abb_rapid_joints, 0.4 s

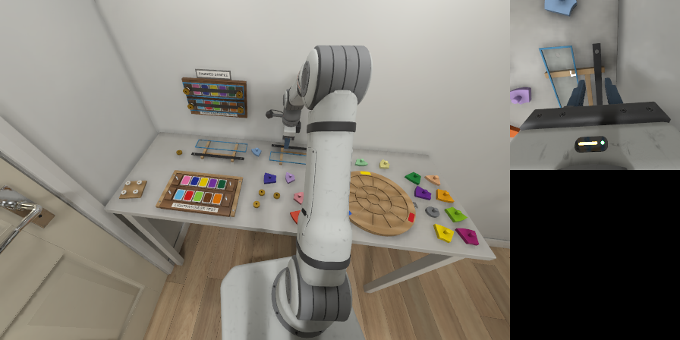R joints 10 33 96 -1 44 98, 637 -105 871, 11 -3 -99, 95 -29 11, 36. Torso joints 415. Base. Camera 1 138 1444, 65 -10 -75, -15 -99 0
MoveAbsJ [10.0,33.3,96.1,-1.1,44.1,97.5], vmax, fine, tool0;
g_MoveTo 36.2;
Set_torso [415.2];
Set_base [0.0,0.0,0.0];

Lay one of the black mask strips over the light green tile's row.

MoveAbsJ [10.5,35.3,96.8,-1.2,41.5,98.2], vmax, fine, tool0;
